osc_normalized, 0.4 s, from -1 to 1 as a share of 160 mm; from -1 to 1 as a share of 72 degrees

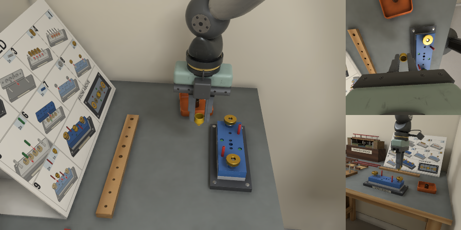R 536 -202 94, 1 0 -100, -100 1 -1, 21. Base. Camera 546 321 532, 7 -76 -64, -100 -9 0

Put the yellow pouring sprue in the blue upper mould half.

[-0.388, 0.154, -0.115, 0.000, 0.000, 0.000, 1.00, 0.000, 0.000, 0.000]
